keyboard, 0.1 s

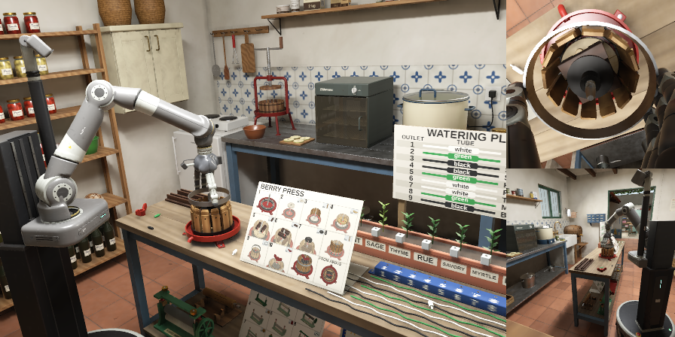R -228 615 1654, -1 100 0, -33 -1 95, 152, tips 0 -97 173, 30 91 177, 0 96 175, -30 91 177. Base. Camera 799, -2 30 95, 100 8 0

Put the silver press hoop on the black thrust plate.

-
